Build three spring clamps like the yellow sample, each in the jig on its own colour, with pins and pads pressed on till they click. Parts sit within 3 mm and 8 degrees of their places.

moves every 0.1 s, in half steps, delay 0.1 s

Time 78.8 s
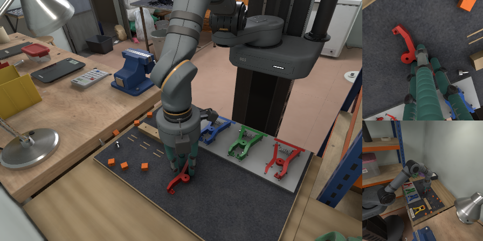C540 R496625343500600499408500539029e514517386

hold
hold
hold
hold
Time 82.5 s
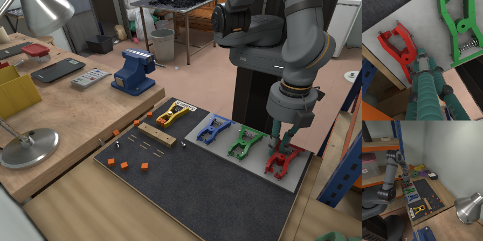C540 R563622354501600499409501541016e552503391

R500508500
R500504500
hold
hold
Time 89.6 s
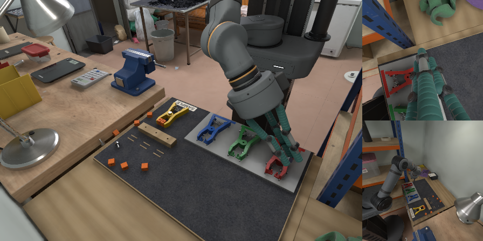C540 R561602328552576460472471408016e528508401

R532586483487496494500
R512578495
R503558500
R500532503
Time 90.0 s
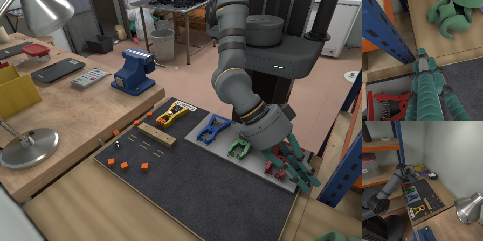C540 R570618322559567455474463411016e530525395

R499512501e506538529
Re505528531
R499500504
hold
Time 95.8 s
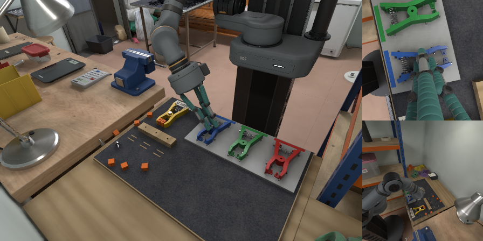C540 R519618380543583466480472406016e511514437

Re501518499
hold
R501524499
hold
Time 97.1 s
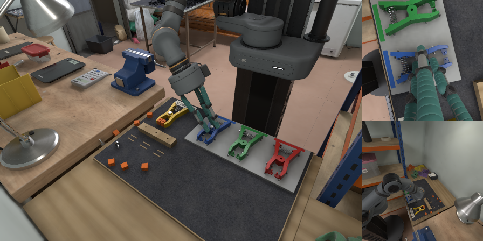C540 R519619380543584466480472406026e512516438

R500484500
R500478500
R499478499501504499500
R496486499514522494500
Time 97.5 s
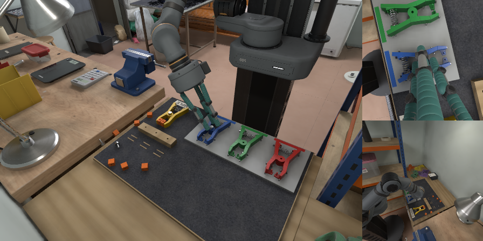C540 R519616380543584466480472406026e513514439

R489492498528544487500
R477496498536562484500
R464498498542574483500
R454498497543580482500
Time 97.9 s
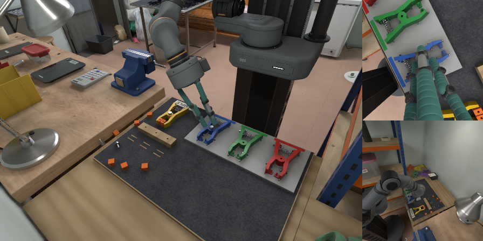C540 R515614380539587469445495417026e512510438

R446500495542582483500
R440500495540584485500
R439500496542586486500e479504481
R437502495539588486500e478508483
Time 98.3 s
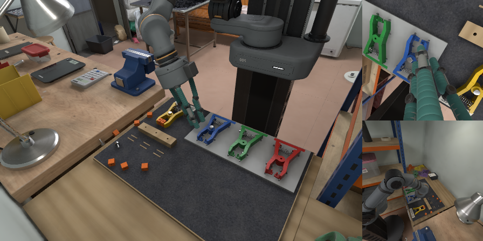C540 R505613379533590473411521459026e508509435

R435502495536588489500e478506483
R432502495535590491500
R432504495534590492500
R430504494531590495500
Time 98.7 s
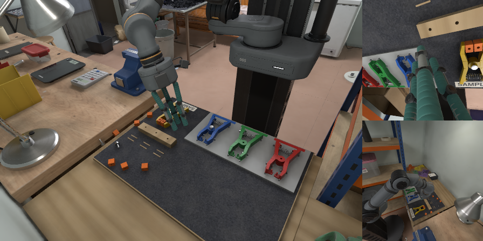C540 R491614378527594479410532529026e503511431

R430504494528592496500
R432504495527590497500
R430504497525592499500
R430506494523592499500
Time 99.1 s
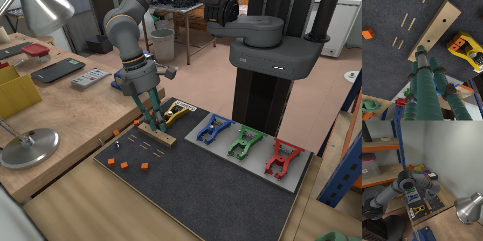C540 R474614377518597486459520589026e495514424

R430506494521592500500e476526479
R430506494520592502500
R433508497519594503500
R435510495516594506500
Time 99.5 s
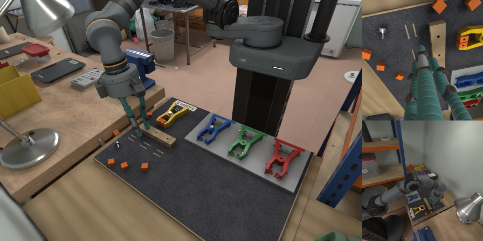C540 R460615376512599491518507598026e491519420

R437510495515594508500
R447510496512588508500
R456512495510578509500
R467514498507560507500
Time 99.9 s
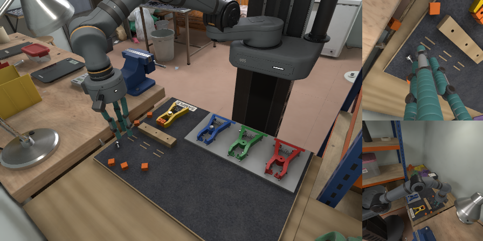C540 R447618376504600496577499564026e486524414

R479514497503540505500
R487510499502520504500
hold
hold
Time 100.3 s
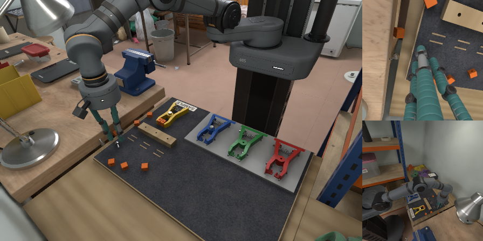C540 R442620375500600500594500535026e485527411

hold
R500490500
R500478500
R500470500e505492507
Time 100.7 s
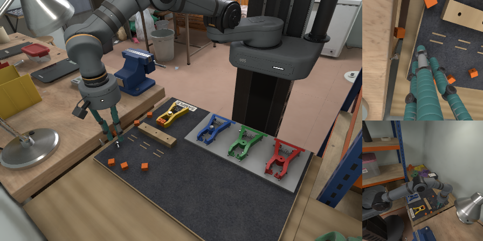C540 R441619375499600500594501535026e485527411

R500470500500496500500
R499486499500476500500
R497506497500454500500
R496522496500440500500
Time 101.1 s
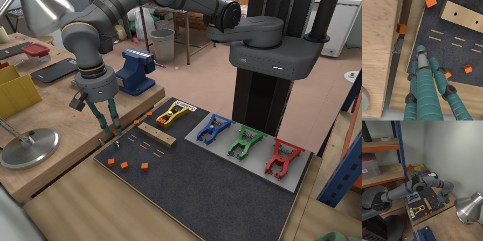C540 R441614375499600499591501542026e486525412

R494526497500438500500
R496524496500446500500
R496518496500462500500
R499510499500480500500
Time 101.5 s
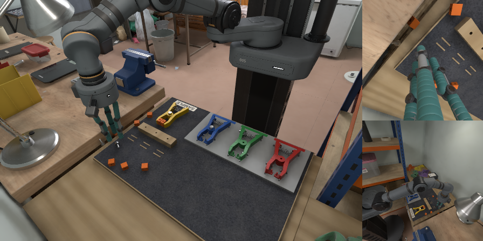C540 R440619374499600500564501577026e484528411

hold
hold
hold
R499510499500498500500
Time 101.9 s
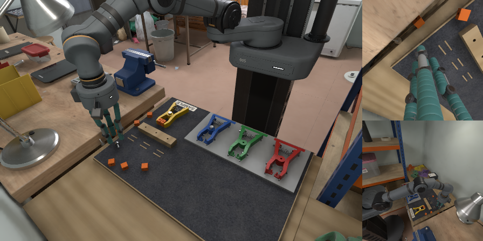C540 R440620374499600500557501582026e484529410

R497518500500496500500
R499520501
R499518501
R500512500
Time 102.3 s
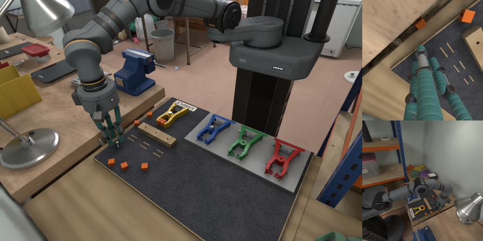C540 R440623374499600500556501583026e483531410

R500506500
hold
hold
hold
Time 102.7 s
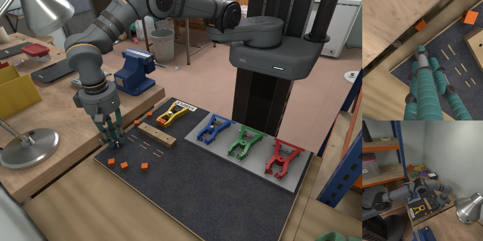C540 R440625374499600500556501583026e483532410

R500500500500500500483
hold
hold
hold
hold
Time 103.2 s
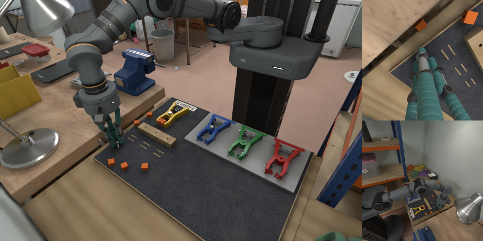C540 R440625374499600500556501583017e483532410

hold
hold
hold
hold
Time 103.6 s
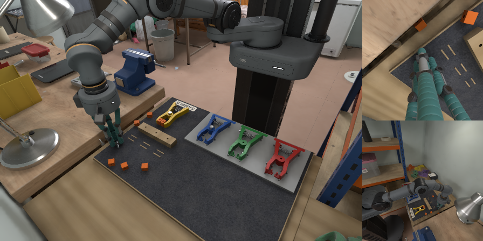C540 R440625374499600500556501583016e483532410

hold
R500488500
R499476499
R500466500
R503460500500496500500
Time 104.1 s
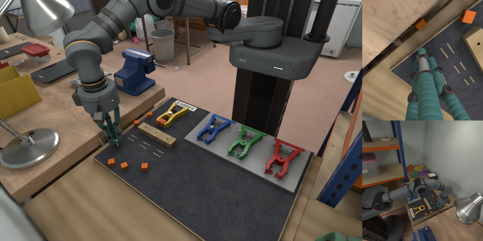C540 R440623374499600499556501583016e483530410

R511454497497474495500
R522448490492452491500
R544448481488432489500
R566450474484422488500e521470516
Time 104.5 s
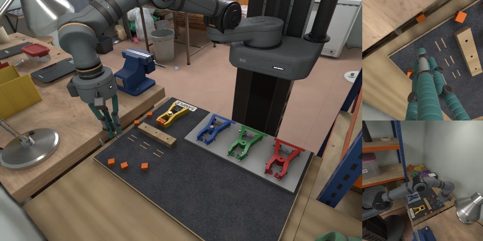C540 R442613373502600497539502592016e485525412

R585456468482418490500
R594466466478420491500
R600474460477420493500
R604476459476422494500
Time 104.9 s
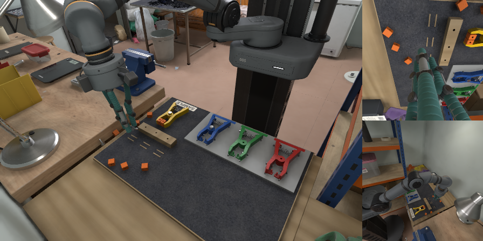C540 R459603367513598488481514597016e491517415

R608482457474424496500
R610486458473426497500
R610488458469426499500e536490505
R608490457467428500500e536494505
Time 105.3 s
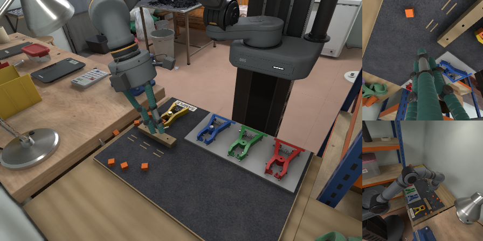C540 R483599357524595481432531567016e500511415

R610494458466430502500e535496499
R611496457465432503500
R612500455463434505500
R609502456462434506500
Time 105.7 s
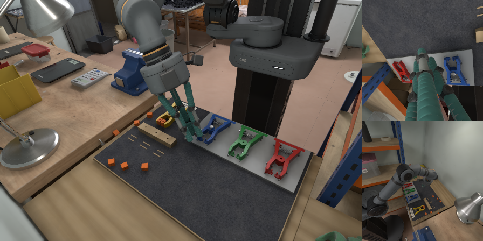C540 R506597348534590473409539514016e508510416

R609504456458436508500
R611506457457436510500
R610510458455438511500
R608514457454438513500
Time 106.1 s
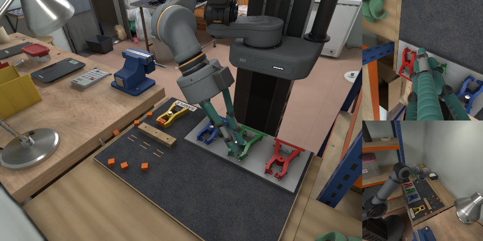C540 R534598337545582465416525452016e519512412

R602518457451440515500
R602522457448440516500e540544488
R600528460446442516500e539558489
R590538465444444517500
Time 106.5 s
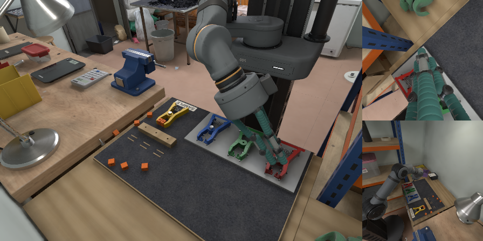C540 R557602328553574459446492416016e527521408

R568558472455456514500
R543576482471474509500
R516574491485488505500
R504560498
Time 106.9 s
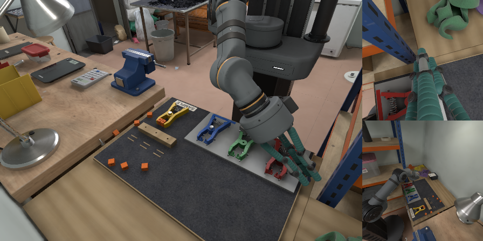C540 R570613323558568455472465411016e531532405

R497532500
R497512500500502500500
hold
hold
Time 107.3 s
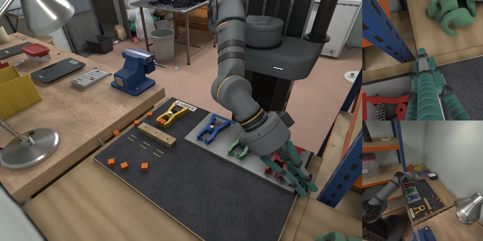C540 R570622322558567454474462411016e532539404

R497500503
R495500506
R492496506
R491494508
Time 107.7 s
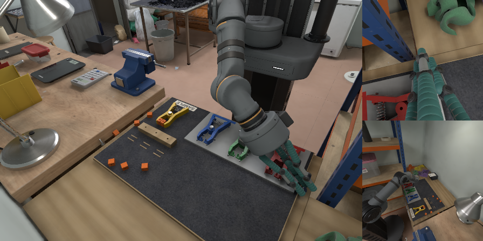C540 R569622323558567454473462411016e531538405

R486494509
R484496512
R480500514
R480506514
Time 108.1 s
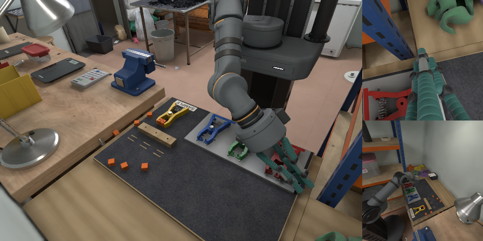C540 R568620324559566454473462411016e530537406

R485504511
R490502505501500501500
R495488503
R492472506
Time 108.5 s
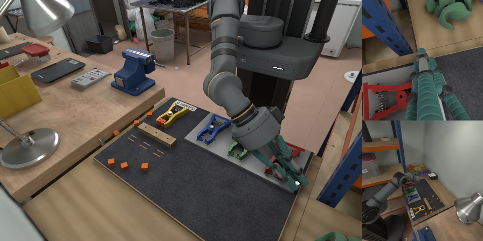C540 R566620326559566454473462411016e529537407

R485460516505500507500
R480460531511500512500
R466466553512500516500
R452472575515498519500
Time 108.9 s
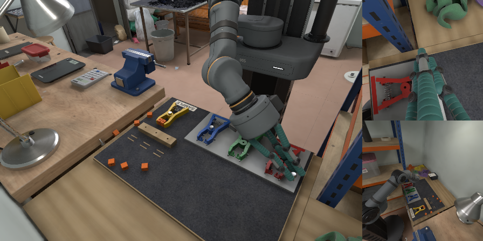C540 R563613330555571456475464410016e529529411

R440482594517498520500
R433492601518500522500
R437500597518500519500
R444508587517498517500
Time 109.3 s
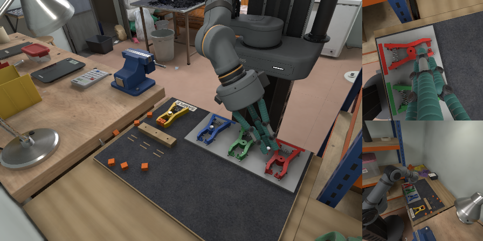C540 R551609349544582464479470407016e529515422

R459522560514498515500
R475528537510500509500
R490520515506500505500
R496508504
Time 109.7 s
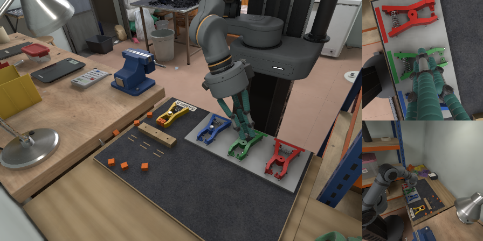C540 R542612362535589472482477404016e528510428

hold
hold
R499502501492500488500
R499502501483500477500
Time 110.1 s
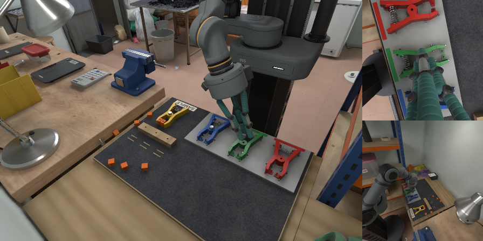C540 R542613363535589472483477404016e527511428

R497502500485500484500
R499502499494500495500
R504504496
R504504496
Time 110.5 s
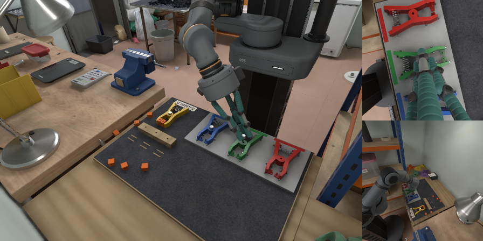C540 R541614363543583466480472406016e525514430

R503504500
R501506501e498496496
R500508500
R499508499
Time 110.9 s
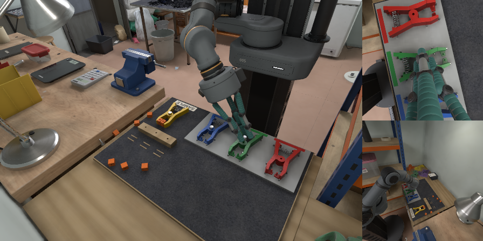C540 R542615363543583466480472406016e525514429

hold
hold
R501506501
R501508501
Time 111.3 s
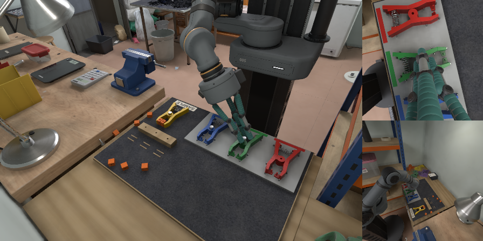C540 R541616363543583466480472406016e524514428

R501510501
R500512500500500500500
R501518499
R501520499
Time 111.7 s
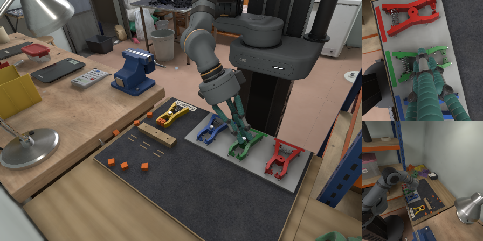C540 R541617363543583466480472406016e524515428

R501524499
R501530499
hold
R501522501
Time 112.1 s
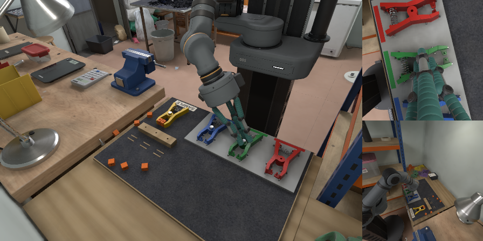C540 R542619363544583465480471407016e524517427

hold
hold
R501512501
R501504501501500501510
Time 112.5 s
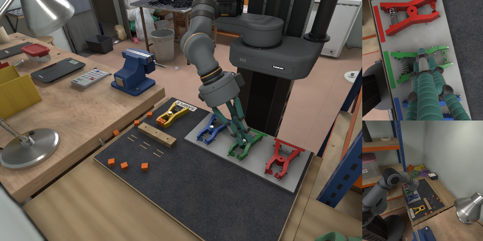C540 R542619363544583465480471407016e524517427

R501502501
hold
R500502500
hold
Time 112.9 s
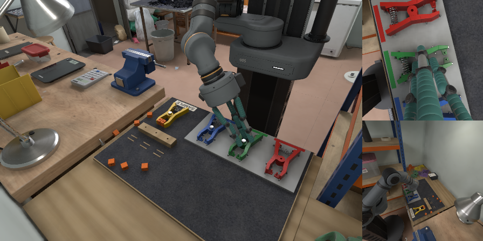C540 R542619363543583465480471406026e524516428

hold
hold
R500492500
R500484500
R500480500
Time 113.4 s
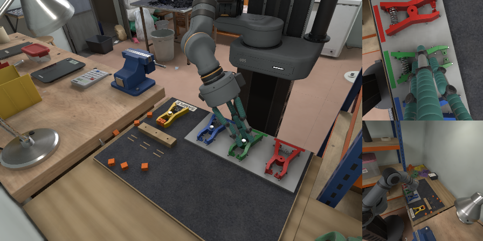C540 R542618363543583465480471406026e524516428

R494478500501500501500
R465482503508500509500
R430488507515500519489
R398494509518500522500
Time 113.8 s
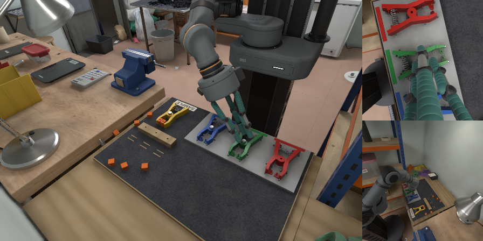C540 R537614364539587468481474405026e523511428

R380496511518500522500
R371500516517500520500
R365500516515500519500
R363502515515500519500
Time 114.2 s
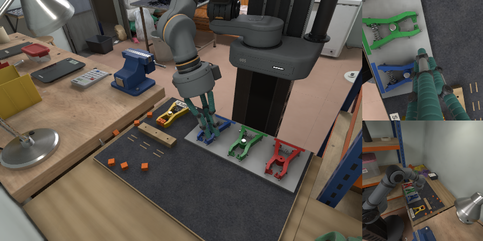C540 R514613366527594479484482403015e515510426

R365502513514500520500e454524483
R366502515514500520500
R365504516514500520500
R363506515515500519500
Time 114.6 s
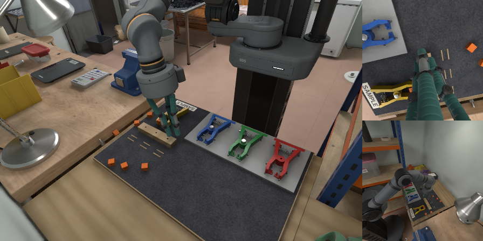C540 R481613370512599490486492401015e502516420

R365508513515500519500
R365508513514500520500
R368508513514500520500
R375512514514500520500
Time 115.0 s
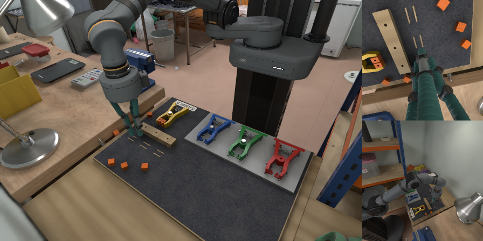C540 R456614373501600499486500401015e493522414

R387516512514500520500
R411518509511500518500
R441518506506500514500
R468512503503498508500
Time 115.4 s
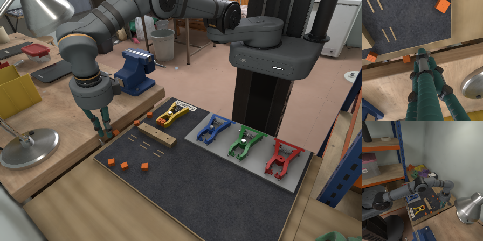C540 R431617376488599510485508401015e484534406

R489504501502498504500
hold
hold
R497512500
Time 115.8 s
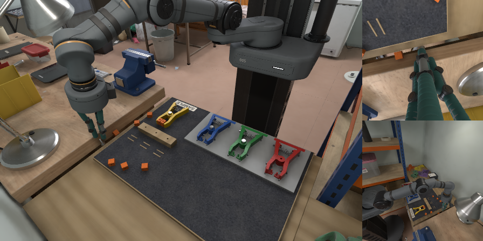C540 R428618376485598511486509401015e483535406

R496524502
R496530502e493524502
R497528500
R497518500
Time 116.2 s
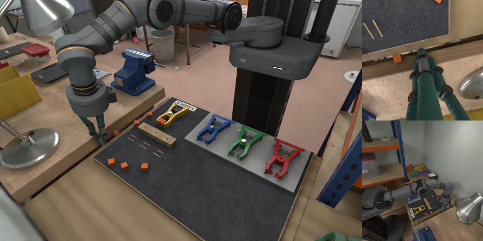C540 R428623376485598511486509401015e482539406

R500510500
R500506500
R499502501
hold
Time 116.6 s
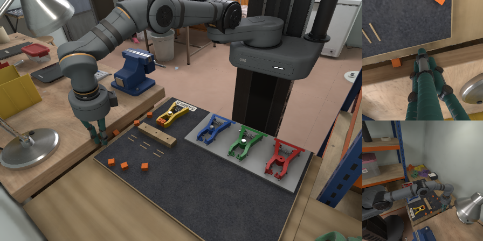C540 R428625376485598511486509401015e482540406

hold
R500504500
R500510500
R499510501
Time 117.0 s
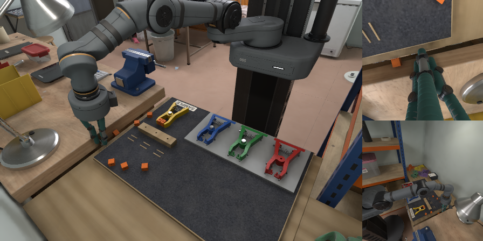C540 R427625376485598511486509401015e482540406

R499510501
R499508501
R499506501
R499504501
